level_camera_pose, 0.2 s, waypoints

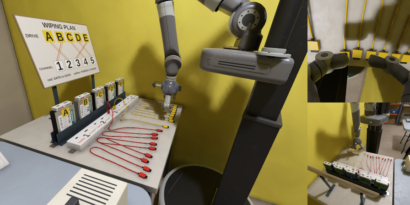R 111 382 832, 1 100 5, 20 -5 98, 31, tips 0 -28 158, 30 125 157, 0 26 160, -30 125 157. Base. Camera 454, 3 39 92, 100 -8 0
R528595458501600505520495598031t500500500i500500500m500500500r500500500 B500500500

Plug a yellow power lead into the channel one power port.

R532597459502600506530494595031
